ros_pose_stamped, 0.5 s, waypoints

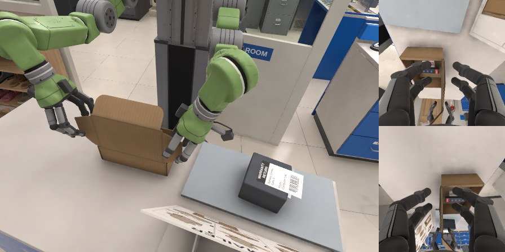R 563 -115 140, 1 40 -92, -100 2 0, 41, tips 18 -29 146, 18 29 146, -18 29 146, -18 -29 146. L 566 155 141, -1 -40 -92, 100 -2 0, 42, tips 18 29 147, 18 -29 147, -18 -29 147, -18 29 146. Base. Camera 933 253 573, -72 -13 -68, -24 97 6
right_pose: {position: {x: 0.5628, y: -0.1145, z: 0.1404}, orientation: {x: -0.684, y: 0.700, z: 0.144, w: 0.147}}
right_gripper: {position: 0.0413}
right_thumb: {thumb_x: 0.0180, thumb_y: -0.0285, thumb_z: 0.1462}
right_index: {index_x: 0.0184, index_y: 0.0288, index_z: 0.1464}
right_middle: {middle_x: -0.0184, middle_y: 0.0290, middle_z: 0.1464}
right_ring: {ring_x: -0.0184, ring_y: -0.0290, ring_z: 0.1465}
left_pose: {position: {x: 0.5664, y: 0.1553, z: 0.1409}, orientation: {x: 0.698, y: 0.686, z: -0.147, w: 0.143}}
left_gripper: {position: 0.0417}
left_thumb: {thumb_x: 0.0181, thumb_y: 0.0287, thumb_z: 0.1466}
left_index: {index_x: 0.0184, index_y: -0.0289, index_z: 0.1469}
left_middle: {middle_x: -0.0184, middle_y: -0.0290, middle_z: 0.1466}
left_ring: {ring_x: -0.0184, ring_y: 0.0287, ring_z: 0.1465}
base: {forward: 0.0000, left: 0.0000, turn_left: 0.000}

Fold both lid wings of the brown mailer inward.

right_pose: {position: {x: 0.5627, y: -0.1115, z: 0.1358}, orientation: {x: -0.684, y: 0.700, z: 0.144, w: 0.148}}
right_thumb: {thumb_x: 0.0180, thumb_y: -0.0286, thumb_z: 0.1462}
right_index: {index_x: 0.0184, index_y: 0.0288, index_z: 0.1463}
right_middle: {middle_x: -0.0184, middle_y: 0.0289, middle_z: 0.1462}
right_ring: {ring_x: -0.0184, ring_y: -0.0291, ring_z: 0.1464}
left_pose: {position: {x: 0.5672, y: 0.1533, z: 0.1368}, orientation: {x: 0.698, y: 0.686, z: -0.146, w: 0.145}}
left_index: {index_x: 0.0184, index_y: -0.0290, index_z: 0.1468}
left_middle: {middle_x: -0.0184, middle_y: -0.0287, middle_z: 0.1465}
left_ring: {ring_x: -0.0184, ring_y: 0.0281, ring_z: 0.1464}
base: {forward: 0.0000, left: -0.0001, turn_left: 0.000}
